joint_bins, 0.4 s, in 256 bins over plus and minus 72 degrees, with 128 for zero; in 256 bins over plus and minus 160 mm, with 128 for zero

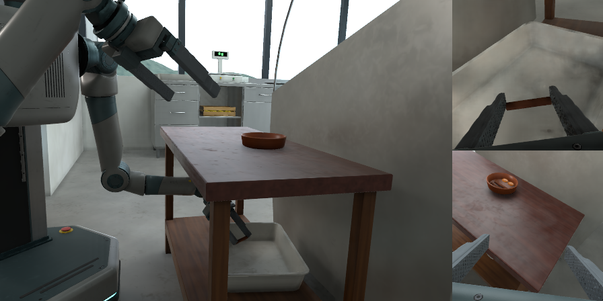R joints 55 20 -27 113 -105 89 -13, 615 0 622, 25 78 -57, 97 -24 9, 128. L joints -5 8 44 84 -120 60 -72, 500 512 87, 79 -17 -59, -21 -98 0, 73. Torso joints 380. Camera 1010 -559 625, -47 86 -17, 87 48 3

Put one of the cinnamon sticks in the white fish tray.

128 128 128 128 128 128 128 255 139 134 124 106 124 121 124 138 128
